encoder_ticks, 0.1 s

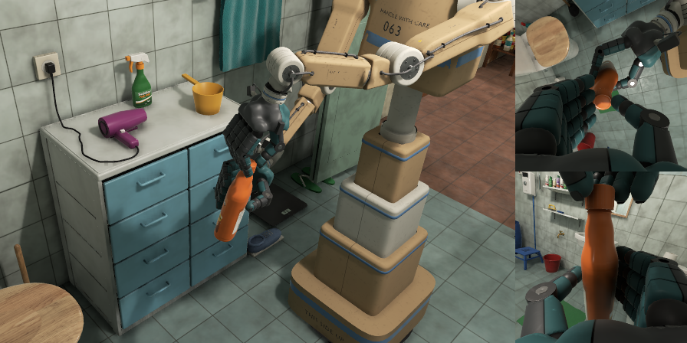R joints 26 -1 39 -33 30 106, 734 -71 944, 91 41 0, 40 -89 23, 54, tips 0 -45 180, 43 34 183, 14 34 183, -14 34 183, -43 34 183. L joints 70 -6 35 12 -85 5, 723 -39 1083, 20 -16 -97, -93 29 -24, 29, tips 0 33 179, 43 -22 184, 14 -22 184, -14 -22 184, -43 -22 183. Torso joints 682. Camera 1528 739 1792, -61 -57 -55, -71 70 6
2349,2031,2494,1670,2393,3257,54,0,-45,180,43,34,183,14,34,183,-14,34,183,-43,34,183,2846,1982,2446,2190,1077,2109,29,0,33,179,43,-22,184,14,-22,184,-14,-22,184,-43,-22,183,682

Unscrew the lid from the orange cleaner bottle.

2347,2032,2493,1675,2402,3254,39,0,-26,176,43,23,180,14,25,181,-14,25,181,-43,25,181,2842,1984,2454,2189,1075,2402,15,0,15,174,43,-14,181,14,-14,181,-14,-14,181,-43,-14,181,682
